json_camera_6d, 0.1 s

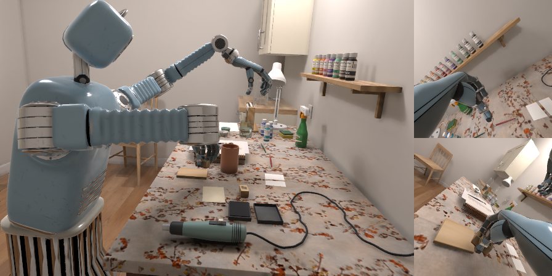R -21 91 1198, -1 95 32, 41 -29 87, 24, tips 17 71 126, 25 112 128, 7 111 127, -11 109 123, -28 109 106. L 203 -193 1297, -4 97 26, -99 -1 -10, 46, tips 16 -58 128, 25 -121 127, 7 -120 127, -11 -121 122, -27 -124 106. Camera 460, 4 -97 -25
{"right": {"position": [-0.021, 0.091, 1.198], "rotation": [-0.912, -0.134, 0.388, 0.410, -0.285, 0.866], "gripper": 0.024, "thumb": [0.017, 0.071, 0.126], "index": [0.025, 0.112, 0.128], "middle": [0.007, 0.111, 0.127], "ring": [-0.011, 0.109, 0.123], "little": [-0.028, 0.109, 0.106]}, "left": {"position": [0.203, -0.193, 1.297], "rotation": [0.096, 0.261, -0.960, -0.995, -0.014, -0.103], "gripper": 0.046, "thumb": [0.016, -0.058, 0.128], "index": [0.025, -0.121, 0.127], "middle": [0.007, -0.120, 0.127], "ring": [-0.011, -0.121, 0.122], "little": [-0.027, -0.124, 0.106]}}

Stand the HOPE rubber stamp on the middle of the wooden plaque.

{"right": {"position": [-0.045, 0.088, 1.234], "rotation": [-0.947, -0.119, 0.299, 0.322, -0.303, 0.897], "gripper": 0.009, "thumb": [0.017, 0.080, 0.124], "index": [0.024, 0.104, 0.126], "middle": [0.007, 0.107, 0.126], "ring": [-0.011, 0.107, 0.123], "little": [-0.028, 0.108, 0.106]}, "left": {"position": [0.203, -0.193, 1.297], "rotation": [0.095, 0.259, -0.961, -0.995, -0.014, -0.103], "gripper": 0.047, "thumb": [0.016, -0.058, 0.127], "index": [0.025, -0.121, 0.127], "middle": [0.007, -0.121, 0.127], "ring": [-0.011, -0.121, 0.123], "little": [-0.027, -0.123, 0.106]}}
